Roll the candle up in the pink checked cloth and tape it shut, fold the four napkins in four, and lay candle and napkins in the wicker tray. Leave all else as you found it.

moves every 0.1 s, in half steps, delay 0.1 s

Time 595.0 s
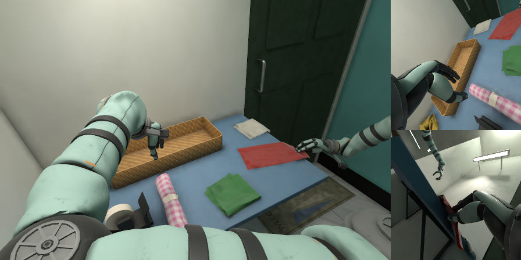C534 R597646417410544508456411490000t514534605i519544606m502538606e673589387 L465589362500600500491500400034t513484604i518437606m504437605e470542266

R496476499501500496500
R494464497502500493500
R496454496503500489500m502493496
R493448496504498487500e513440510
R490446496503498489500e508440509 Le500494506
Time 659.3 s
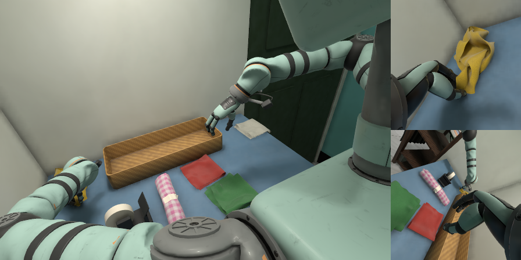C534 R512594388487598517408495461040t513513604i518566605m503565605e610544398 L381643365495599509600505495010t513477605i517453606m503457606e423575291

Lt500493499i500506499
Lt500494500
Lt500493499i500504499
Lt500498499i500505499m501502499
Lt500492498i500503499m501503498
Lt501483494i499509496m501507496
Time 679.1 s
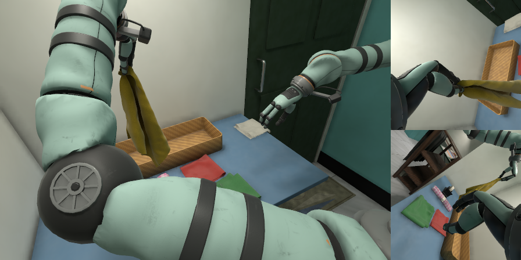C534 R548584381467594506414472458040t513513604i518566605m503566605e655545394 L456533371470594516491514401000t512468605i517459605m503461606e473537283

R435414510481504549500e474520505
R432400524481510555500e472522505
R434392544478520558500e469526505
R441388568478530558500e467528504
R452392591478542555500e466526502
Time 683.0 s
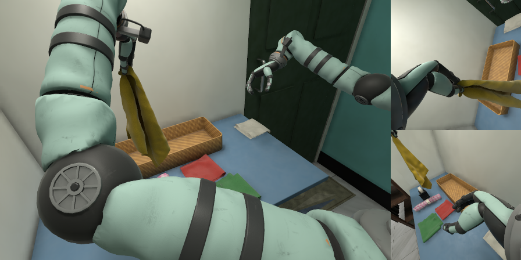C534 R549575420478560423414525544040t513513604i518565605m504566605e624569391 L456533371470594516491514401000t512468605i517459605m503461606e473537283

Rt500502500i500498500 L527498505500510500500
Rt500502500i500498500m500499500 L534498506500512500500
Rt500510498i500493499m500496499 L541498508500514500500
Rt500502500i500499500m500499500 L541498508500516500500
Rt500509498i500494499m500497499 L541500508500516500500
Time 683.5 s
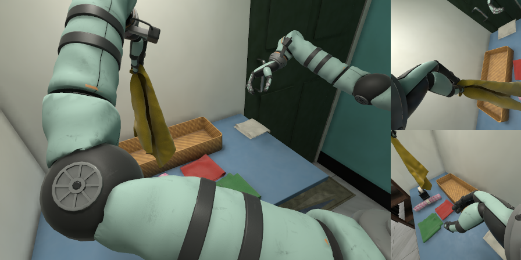C534 R549575420478560423414525544030t513518604i518560605m504562605e624569391 L463534373472594519481514403000t512468605i517460605m503461606e473538284

Rt500496501i500503501m500500501 L541500508500514500500
L540500506500514500500
L541500508500516500500
Ri500501500 L541500508500514500500
L540500506500514500500
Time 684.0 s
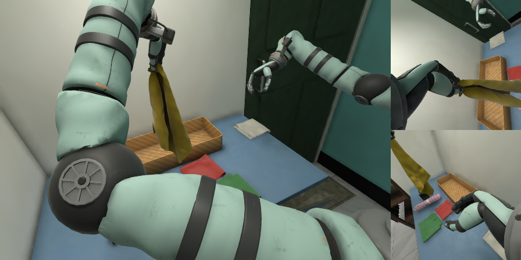C534 R549575420478560423414525544029t513519605i518560606m504561606e624569391 L473535376475594523467514406000t512469605i517460605m503461606e473538286

L540500506501514499500
L540500506500514497500
L541500505499514499500
L542500506500514500500
L540500506500514500500
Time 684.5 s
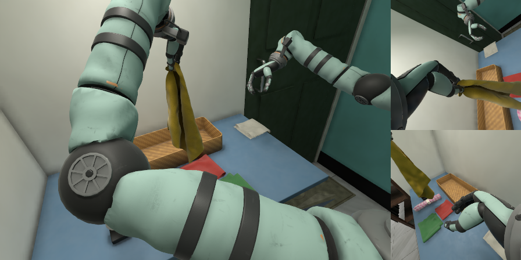C534 R549575420478560423414525544030t513518605i518560606m504561606e624569391 L484536378479594525456514411000t512469605i517460605m503461606e473539289

L540502506500514500500
L541502505500514500500
L541502505500514500500
L540500506500514500500
L540502506500514500500
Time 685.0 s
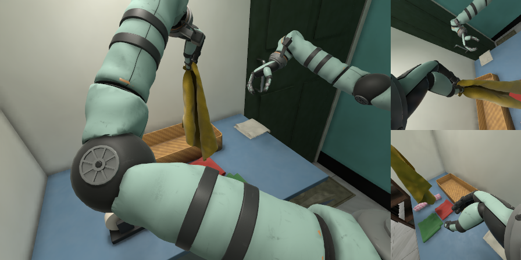C534 R549575420478560423414525544030t513518605i518560606m504561606e624569391 L495537380482594528444514418000t512469605i517460605m503461606e474540292

L540502503500514500500
L540502503501514499500
L540502503501514499500
L540502503500512500500
L541502505500512500500
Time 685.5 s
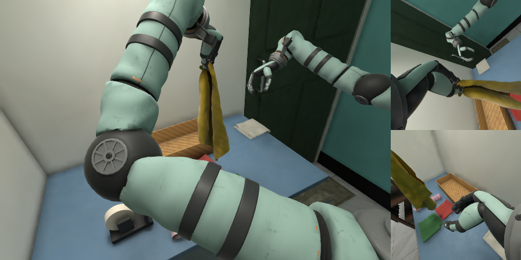C534 R549575420478560423414525544030t513518605i518560606m504561606e624569391 L505538382486594531434514426000t512469605i517460605m503461606e475541297

L541504505500514500500
L540504503500514500500
R503496497 L540504503500512500500
L541504502500512500500
L540504501500512500500
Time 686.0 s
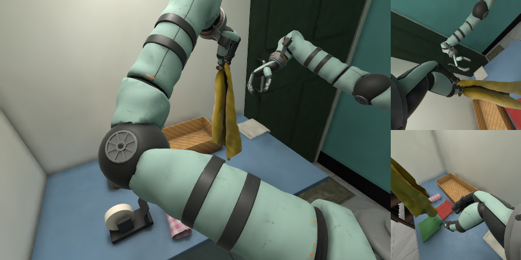C534 R549575420478560423414525544030t513518605i518560606m504561606e624568391 L516540384490594532425514435000t512469605i517460605m503461606e477542302

L538502502500512500500
L540504503501514499500
L541504502501514499500
L540504501500512500500
L538504502500510500500
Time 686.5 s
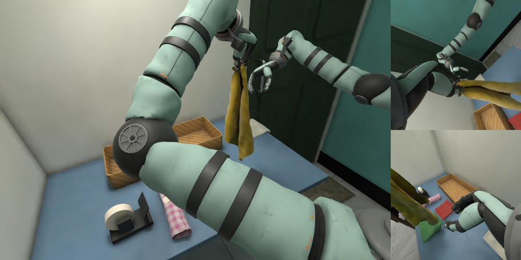C534 R549575420478560423414525544030t513518605i518560606m504561606e624568391 L527542385494594533418514445000t512469605i517460605m503461606e479543307

L535506502500510500500
L530504499500510500500
L521500499
L510498499500502500500
L504498499500502500500
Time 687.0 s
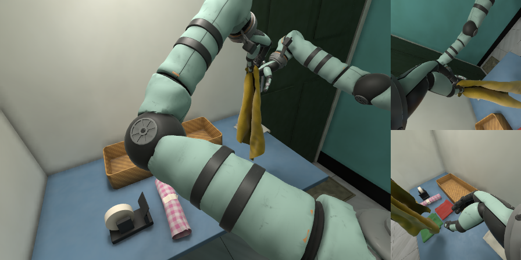C534 R549575420478560423414525544030t513518605i518560606m504561606e624568391 L535544386497594533414514451000t512469605i517460605m503461606e482544311

L503498497
hold
hold
hold
hold
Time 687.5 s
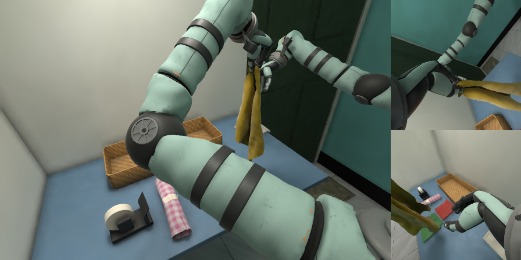C534 R549575420478560423414525544030t513518605i518560606m504561606e624568391 L535544386497594533413514452000t512469605i517460605m503461606e482544311

hold
hold
hold
hold
hold
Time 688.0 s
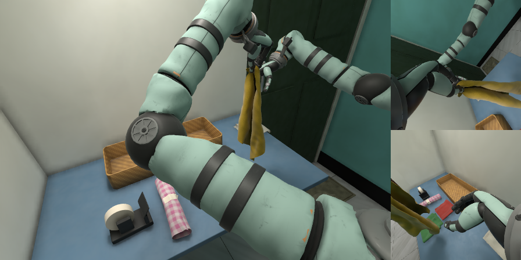C534 R549575420478560423414525544030t513518605i518560606m504561606e624568391 L535544386497594533413514452000t512469605i517460605m503461606e482544311

hold
hold
hold
hold
hold
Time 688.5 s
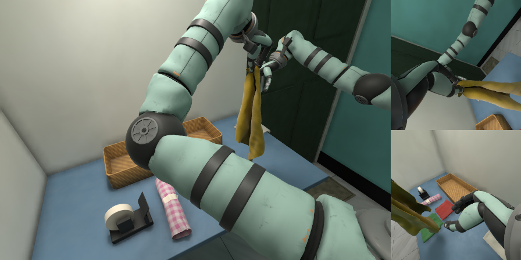C534 R549575420478560423414525544030t513518605i518560606m504561606e624568391 L535544386497594533413514452000t512469605i517460605m503461606e482544311

hold
hold
hold
hold
hold
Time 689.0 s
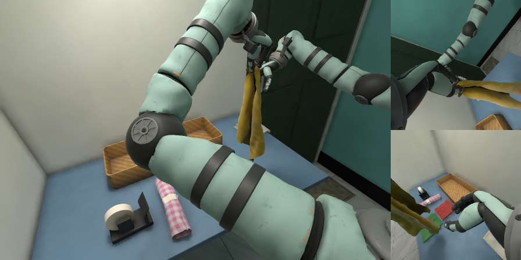C534 R549575420478560423414525544030t513518605i518560606m504561606e624568391 L535544386497594533413514452000t512469605i517460605m503461606e482544311

hold
hold
hold
hold
hold
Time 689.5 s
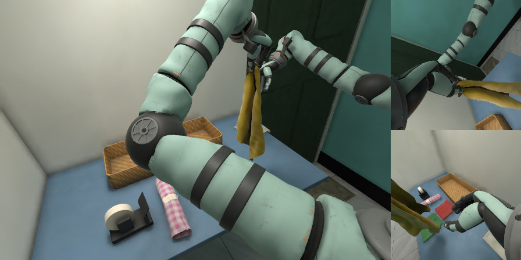C534 R549575420478560423414525544030t513518605i518560606m504561606e624568391 L535544386497594533413514452000t512469605i517460605m503461606e482544311

hold
hold
hold
hold
hold
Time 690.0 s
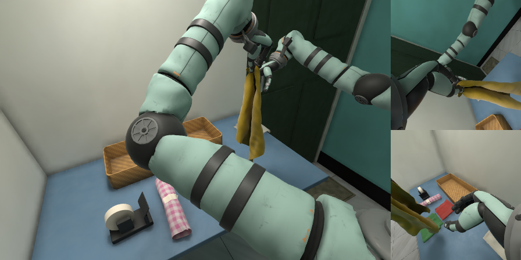C534 R549575420478560423414525544030t513518605i518560606m504561606e624568391 L535544386497594533413514452000t512469605i517460605m503461606e482544311

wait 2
R504500490500500503500
R503502483499500504500
R505504476500500506500
R506508472498500507500
R505510470498500507500
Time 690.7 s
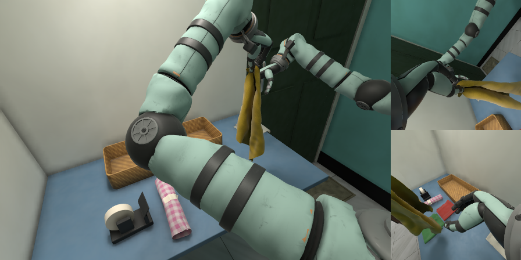C534 R550577417476559423413522544030t513518605i518560606m504561606e627574391 L535544386497594533413514452000t512469605i517460605m503461606e482544311

R502512470498498507500
R501512469497498506500
R499512470499500504500
R498512472
R498512472499500501500
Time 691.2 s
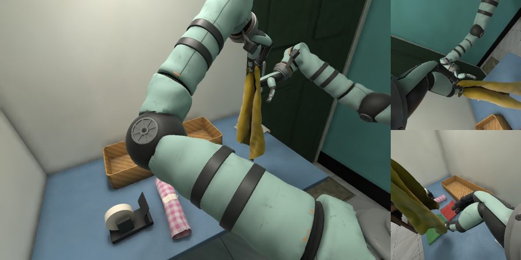C534 R549581409473557423412518544030t513518605i518560606m504561606e632584390 L535544386497594533413514452000t512469605i517460605m503461606e482544311

R498512472499498501500
R496514473
R493514473
R493514476
R495510480
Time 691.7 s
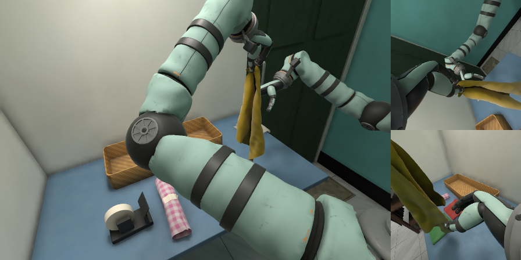C534 R547585402473556422412518543030t513518605i518560606m504561606e634590388 L535544386497594533413514452000t512469605i517460605m503461606e482544311

R496506487
R499502493
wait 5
R501496499
hold
hold
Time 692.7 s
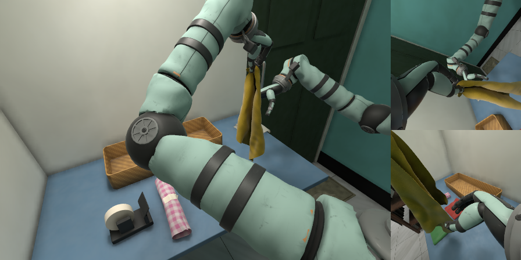C534 R546587400473556422411518543030t513518605i518560606m504561606e634593388 L535544386497594533413514452000t512469605i517460605m503461606e482544311

R499498496
R499500493
R499504487
R497506486
R497506486
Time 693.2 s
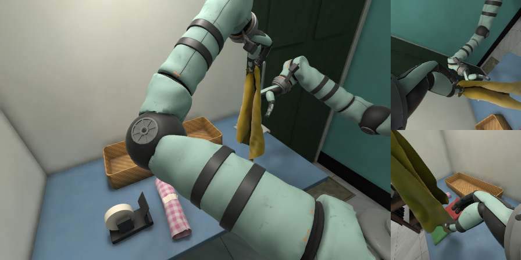C534 R546588398473556422411518543030t513518605i518560606m504561606e634593387 L535544386497594533413514452000t512469605i517460605m503461606e482544311

R499508484
R497508483
R497506486
R497504489
R500502492
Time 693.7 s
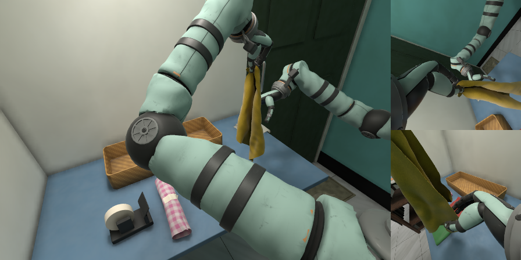C534 R545591395473556422412518543030t513518605i518560606m504561606e634596386 L535544386497594533413514452000t512469605i517460605m503461606e482544311

hold
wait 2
R500496497t500506500i500494500m500494500
hold
Rt500506500i500494500m500494500
Rt500505500i500494500m500494500
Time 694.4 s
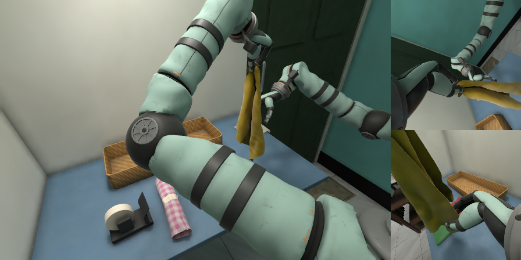C534 R544591394473556422411518543022t513521605i518556606m504557606e634597386 L535544386497594533413514452000t512469605i517460605m503461606e482544311

Rt500504500i500494500m500494500
Rt500505500i500494500m500494500
Rt500505500i500493500m500494500
Rt500505500i500493500m500494500
Rt500505499i500493499m500494499
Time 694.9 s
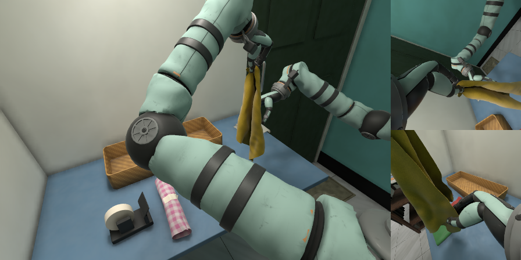C534 R544591394473556422411518543007t513528605i518548606m504548606e634597386 L535544386497594533413514452000t512469605i517460605m503461606e482544311

Rt499505500m500495499
Rt499505500i500496499m500495500
Rt500505500i500495499m500495500
Rt500507500m500495500
Ri500497499m500498499
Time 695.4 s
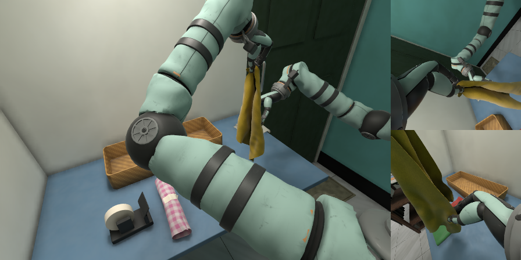C534 R544591394473556422411518543000t512532605i518543606m503541606e634597386 L535544386497594533413514452000t512469605i517460605m503461606e482544311

Rt501512496i499493498m500496498
Rt502522492i498487494m501492496
Rt503527489i497482492m501490495
hold
hold
